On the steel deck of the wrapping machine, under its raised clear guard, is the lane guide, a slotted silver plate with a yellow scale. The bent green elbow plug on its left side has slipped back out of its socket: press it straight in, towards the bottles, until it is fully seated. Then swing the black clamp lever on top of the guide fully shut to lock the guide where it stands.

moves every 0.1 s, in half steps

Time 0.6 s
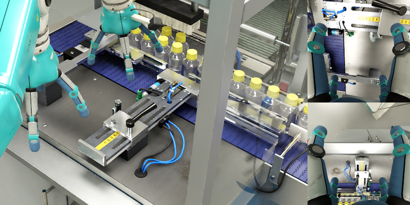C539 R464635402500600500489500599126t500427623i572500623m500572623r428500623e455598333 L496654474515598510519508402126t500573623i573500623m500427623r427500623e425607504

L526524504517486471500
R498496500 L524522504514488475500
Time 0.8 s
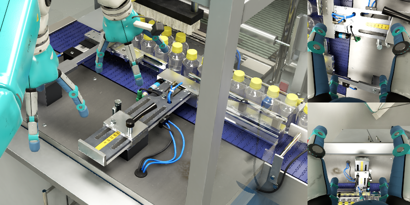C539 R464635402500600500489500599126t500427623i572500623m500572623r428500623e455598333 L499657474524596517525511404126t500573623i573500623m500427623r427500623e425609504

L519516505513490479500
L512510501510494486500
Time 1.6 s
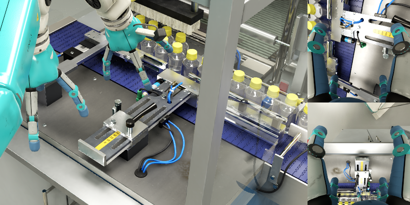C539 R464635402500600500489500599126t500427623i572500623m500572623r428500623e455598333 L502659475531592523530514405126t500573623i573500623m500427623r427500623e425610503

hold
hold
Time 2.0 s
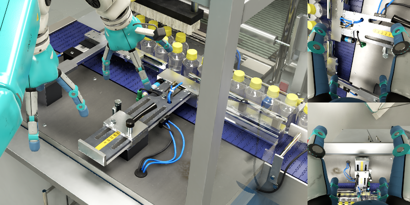C539 R464635402500600500489500599126t500427623i572500623m500572623r428500623e455598333 L502659475531592523530514406126t500573623i573500623m500427623r427500623e425610503

L478518538508496508500
L471532553510496509500
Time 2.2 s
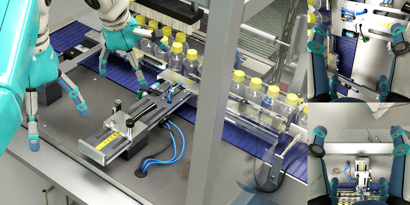C539 R464635402500600500489500599126t500427623i572500623m500572623r428500623e455598333 L499662480527592527531519407126t500573623i573500623m500427623r427500623e424610505

L469540558508498510500
L472548555508498510500
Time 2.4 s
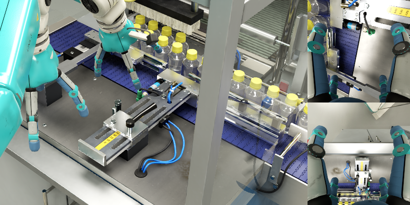C539 R464635402500600500489500599126t500427623i572500623m500572623r428500623e455598333 L496667487523593530531522407126t500573623i573500623m500427623r427500623e422612508

L477554544510498511500
L483552529510496509500
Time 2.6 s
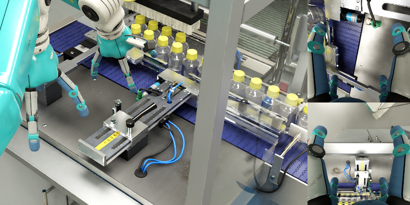C539 R464635402500600500489500599126t500427623i572500623m500572623r428500623e455598333 L494674491519592534530527409126t500573623i573500623m500427623r427500623e421614509

L490548516508496508500
L496540507505498505500
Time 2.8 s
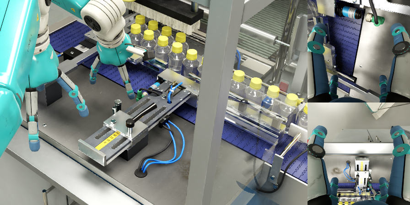C539 R464635402500600500489500599126t500427623i572500623m500572623r428500623e455598333 L493679493516592537531531410126t500573623i573500623m500427623r427500623e421616508

L499534504
L504520507
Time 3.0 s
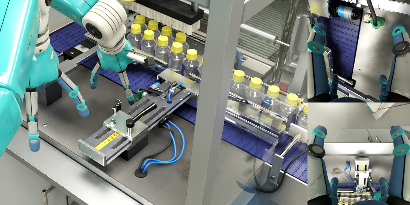C539 R464635402500600500489500599126t500427623i572500623m500572623r428500623e455598333 L493682493516592537531531410126t500573623i573500623m500427623r427500623e422618507

L508510510
L509502513
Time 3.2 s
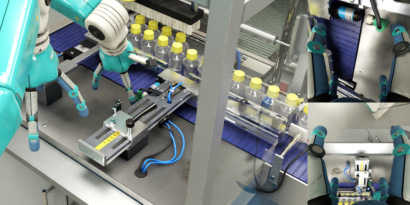C539 R464635402500600500489500599126t500427623i572500623m500572623r428500623e455598333 L495683494516592537531531410126t500573623i573500623m500427623r427500623e422619506

L511498515
L509496514
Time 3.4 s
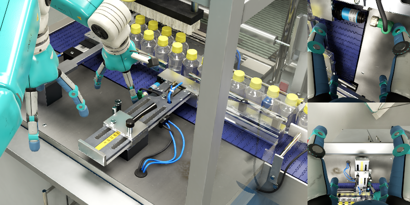C539 R464635402500600500489500599126t500427623i572500623m500572623r428500623e455598333 L496683496516592537531531410126t500574623i573500623m500427623r427500623e422619506

L509496513
L506496510
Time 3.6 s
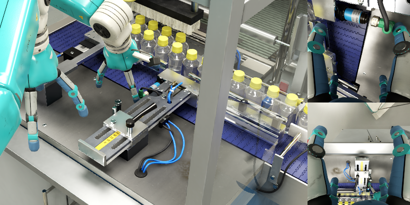C539 R464635402500600500489500599126t500427623i572500623m500572623r428500623e455598333 L496684497516592537530531410126t500574622i573500623m500427623r427500623e422620505

Lt500498501
L501496502
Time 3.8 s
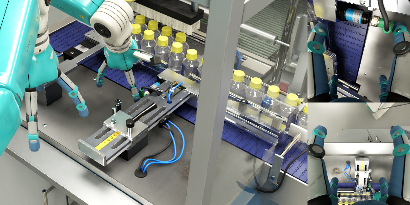C539 R464635402500600500489500599126t500427623i572500623m500572623r428500623e455598333 L497684497516592537530531410126t500574622i573500623m500427623r427500623e422619505

Lt500497501
L501496502
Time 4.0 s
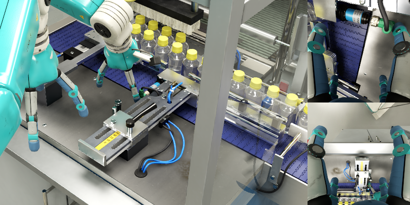C539 R464635402500600500489500599126t500427623i572500623m500572623r428500623e455598333 L497683497516592536530531410126t500574623i573500623m500427623r427500623e422619505

L503496505t500497501
L504496507t500497501
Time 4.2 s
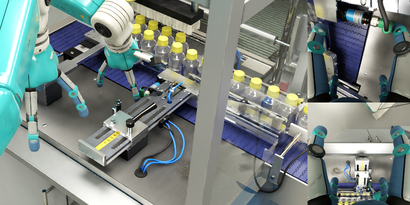C539 R464635402500600500489500599126t500427623i572500623m500572623r428500623e455598333 L497684497516592536530531410126t500574623i573500623m500427623r427500623e423620505

L504496507
L504496507t500496502
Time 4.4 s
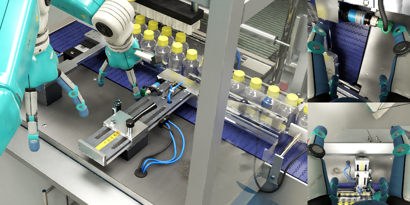C539 R464635402500600500489500599126t500427623i572500623m500572623r428500623e455598333 L497684498516592536530531410126t500573623i573500623m500427623r427500623e423620505

hold
hold
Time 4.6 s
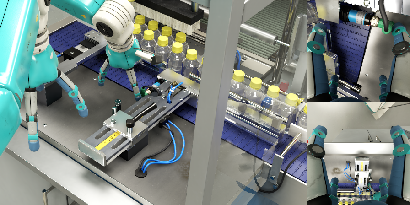C539 R464635402500600500489500599126t500427623i572500623m500572623r428500623e455598333 L498683498516592536530531410126t500574623i573500623m500427623r427500623e423620505

hold
L493486494
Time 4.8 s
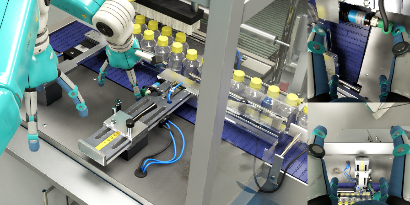C539 R464635402500600500489500599126t500427623i572500623m500572623r428500623e455598333 L497683498516592536530531410126t500573623i573500623m500427623r427500623e423620505

L485472484t500496501
L485448476t500497501
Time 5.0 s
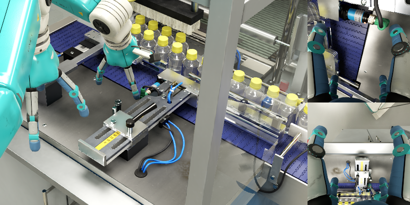C539 R464635402500600500489500599126t500427623i572500623m500572623r428500623e455598333 L496681497516592537530531410126t500571624i573500623m500427623r427500623e422618506

L489432469t500501499
L501436447t500503499
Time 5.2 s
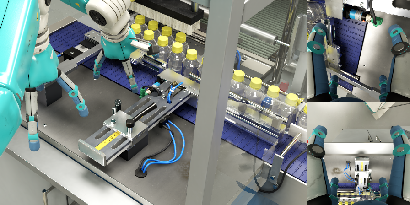C539 R464635402500600500489500599126t500427623i572500623m500572623r428500623e455598333 L495672492516591537531531410126t500570624i573500623m500427623r427500623e422615506

L512452427
L521478414
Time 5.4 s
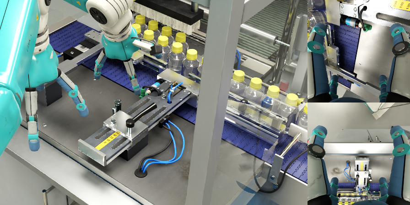C539 R464635402500600500489500599126t500427623i572500623m500572623r428500623e455598333 L497668483516592537531531410126t500572623i573500623m500427623r427500623e425613503

L527500414
L530506435
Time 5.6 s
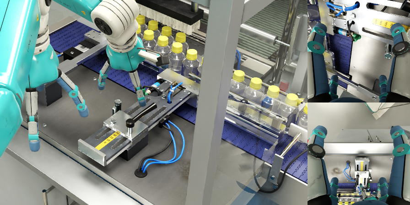C539 R464635402500600500489500599126t500427623i572500623m500572623r428500623e455598333 L500670474516592537531531410126t500573623i573500623m500427623r427500623e430613496

L531500458
L529496464
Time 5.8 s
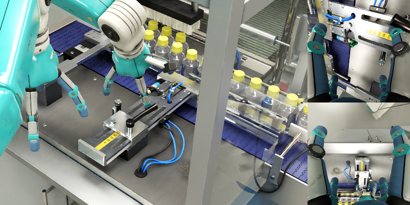C539 R464635402500600500489500599126t500427623i572500623m500572623r428500623e455598333 L503670472515591537531531410126t500570624i573500623m500427623r427500623e433614490

L527496457
L521498449t500506498
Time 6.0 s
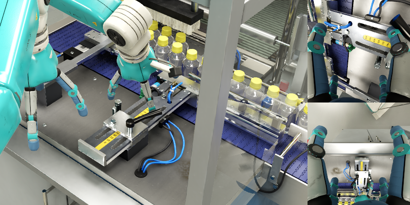C539 R464635403500600500489500599126t500427623i572500623m500572623r428500623e455598333 L505669468515591537531532410126t500567625i573500623m500427623r427500623e435614485

L513498446t500508497
L501498445t500510496
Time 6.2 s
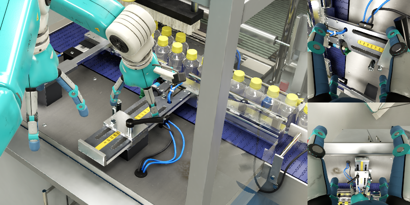C539 R464635402500600500489500599126t500427623i572500623m500572623r428500623e455598333 L507669462516591537531531410125t500566626i573500623m500427623r427500623e437614480

L493498445t500512495
L488498450t500513494
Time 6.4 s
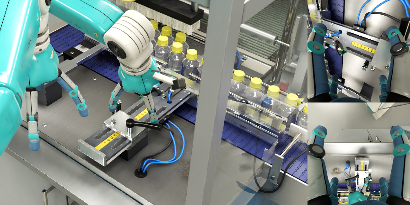C539 R464635403500600500489500599126t500427623i572500623m500572623r428500623e455598333 L506669457516591538532531411126t500568625i573500623m500427623r427500623e437614477

L484498457t500513494
L481498467t500512494
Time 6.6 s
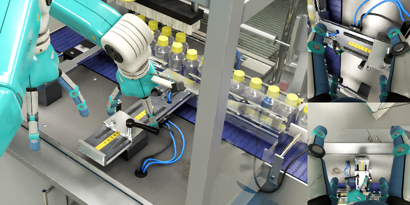C539 R464635403500600500489500599126t500427623i572500623m500572623r428500623e455598333 L506669455516591539533532411125t500566625i573500623m500427623r427500623e438614476

L479500466t500515493
L481500467t500518493
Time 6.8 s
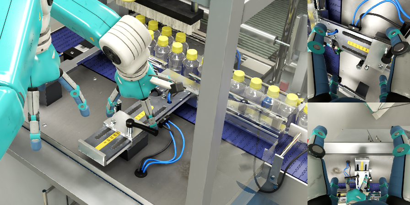C539 R465635403500600500489500599126t500427623i572500623m500572623r428500623e455598333 L505669454516591539535532412124t500565625i573500623m500427623r427500623e438614476

Lt500519492
Lt500521491
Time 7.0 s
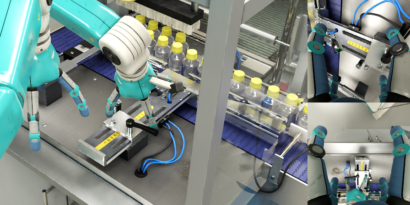C539 R464635403500600500489500599126t500427623i572500623m500572623r428500623e455598333 L505669454516591539536532412125t500566626i573500623m500427623r427500623e438614476

Lt500522490
L487500476t500523489
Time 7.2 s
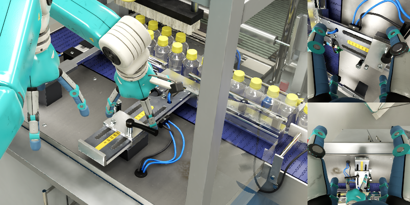C539 R464635403500600500489500599126t500427623i572500623m500572623r428500623e455598333 L505669454516590539536532412126t500567626i573500623m500427623r427500623e438614476

L499494494t500523488
L511486513t500523488
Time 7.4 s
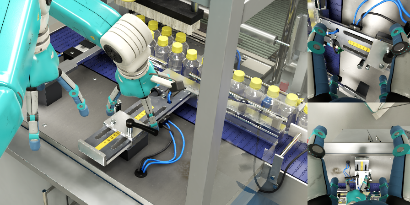C539 R464635403500600500489500599126t500427623i572500623m500572623r428500623e455598333 L506668455516591538534532412126t500576622i573500623m500427623r427500623e438614476

L512462519494512499500t500520489
L504440517493508494500t500511493
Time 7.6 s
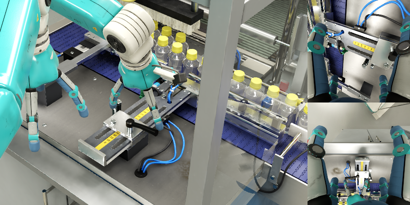C539 R464635402500600500489500599126t500427623i572500623m500572623r428500623e455598333 L507664457518591536532529410126t500589614i573500623m500427623r427500623e437612478

L490426498492506492500t500497501
L478428470492504492500t500486508
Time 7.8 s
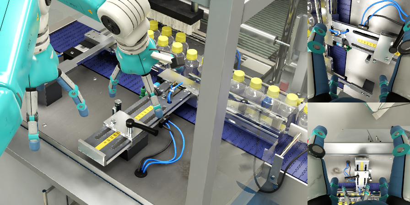C539 R464635403500600500489500599126t500427623i572500623m500572623r428500623e455598333 L506658457520592534531527409126t500589614i573500623m500427623r427500623e436608481

L470444447494504492500t500484509e495488511
L467466442494504492500t500488506e499498504
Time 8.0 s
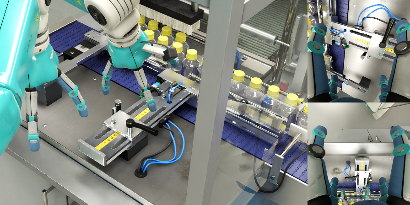C539 R464635402500600500489500599126t500427623i572500623m500572623r428500623e455598333 L503651450525592530531522407126t500577621i573500623m500427623r427500623e436606483

L476484463
hold
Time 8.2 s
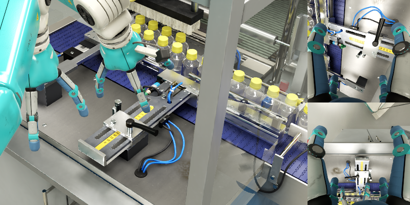C539 R464635402500600500489500599126t500427623i572500623m500572623r428500623e455597333 L501650447526592529530521407126t500573623i573500623m500427623r427500623e436606483

hold
hold
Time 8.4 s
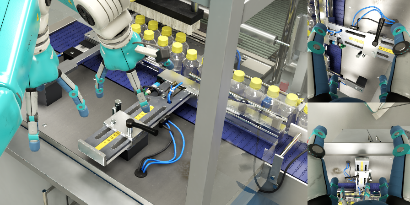C539 R464635402500600500489500599126t500427623i572500623m500572623r428500623e455598333 L501650447526592529530521407126t500573623i573500623m500427623r427500623e436606483

hold
hold
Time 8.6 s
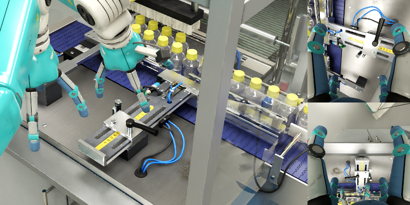C539 R464635402500600500489500599126t500427623i572500623m500572623r428500623e455598333 L501650447526592529530521407126t500573623i573500623m500427623r427500623e436606483

hold
hold
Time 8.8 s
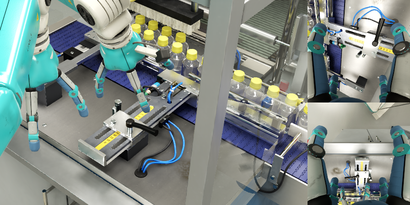C539 R464635402500600500489500599126t500427623i572500623m500572623r428500623e455597333 L501650447526592529530521407126t500573623i573500623m500427623r427500623e436606483

hold
hold
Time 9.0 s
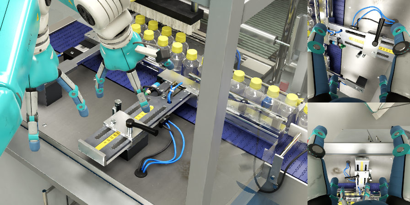C539 R464635402500600500489500599126t500427623i572500623m500572623r428500623e455597333 L501650447526592529530521407126t500573623i573500623m500427623r427500623e436606483

hold
hold
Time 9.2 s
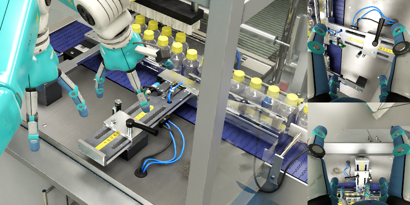C539 R464635402500600500489500599126t500427623i572500623m500572623r428500623e455597333 L501650447526592529530521407126t500573623i573500623m500427623r427500623e436606483

hold
hold
